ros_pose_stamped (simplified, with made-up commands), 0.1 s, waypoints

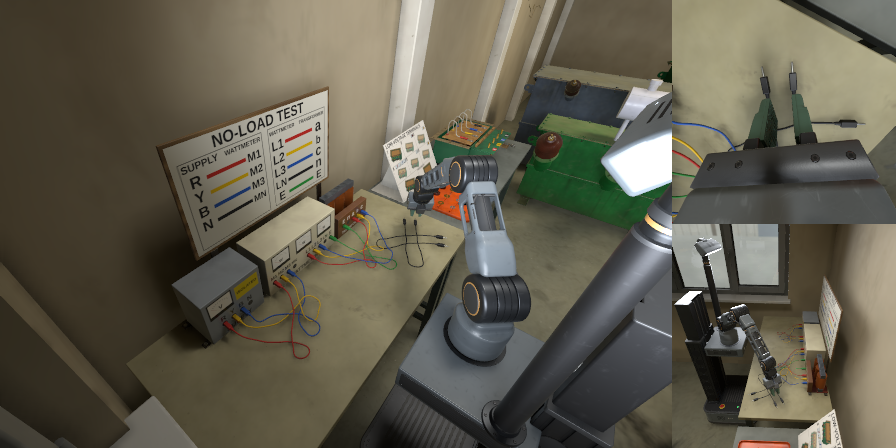R 451 -456 84, 21 -31 -93, -83 -55 -1, 22. Base. Camera 67 616 872, 47 -63 -62, -79 -61 2
pose: {position: {x: 0.4514, y: -0.4560, z: 0.0844}, orientation: {x: 0.865, y: -0.464, z: 0.170, w: 0.088}}
gripper: {position: 0.0218}
base: {forward: 0.0000, left: 0.0000, turn_left: 0.000}

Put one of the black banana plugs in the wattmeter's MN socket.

pose: {position: {x: 0.4480, y: -0.4716, z: 0.0706}, orientation: {x: 0.862, y: -0.468, z: 0.171, w: 0.092}}
base: {forward: 0.0001, left: 0.0000, turn_left: 0.000}
